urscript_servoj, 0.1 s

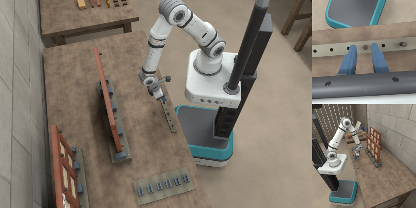R joints -38 34 130 8 39 6, 286 205 79, -37 -17 -91, -42 91 -1, 24. Torso joints 551. Base. Camera 177 1111 1334, 9 -56 -82, -99 -16 0
servoj([-0.6697, 0.6002, 2.2724, 0.1452, 0.6803, 0.1080])
rq_move(199)
set_torso([0.551])
set_base([0.000, 0.000, 0.0000])

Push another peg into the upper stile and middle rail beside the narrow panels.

servoj([-0.6699, 0.6219, 2.2623, 0.1579, 0.6914, 0.0938])
